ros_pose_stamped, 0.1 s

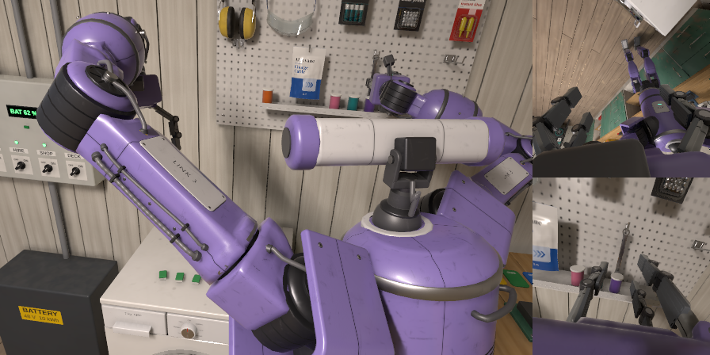R 447 -537 685, 70 -71 -1, -71 -70 0, 50. L 499 197 560, -34 0 -94, 0 -100 0, 128. Camera -205 458 845, 69 -59 -41, -63 -78 6
right_pose: {position: {x: 0.4469, y: -0.5366, z: 0.6847}, orientation: {x: 0.656, y: -0.272, z: 0.650, w: 0.271}}
right_gripper: {position: 0.0501}
left_pose: {position: {x: 0.4991, y: 0.1969, z: 0.5601}, orientation: {x: 0.985, y: 0.001, z: -0.172, w: 0.001}}
left_gripper: {position: 0.1280}

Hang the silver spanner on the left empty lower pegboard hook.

finished: true
